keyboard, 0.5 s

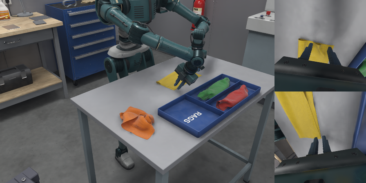R 207 633 1179, -34 88 34, 63 48 -61, 15. L 338 629 1393, -2 100 1, 67 2 -74, 50. Base. Camera 665, -1 49 87, 100 2 0

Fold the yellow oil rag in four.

R> a5 r31 s7 k9 l9 L> a2 r8 w2 k1 l1
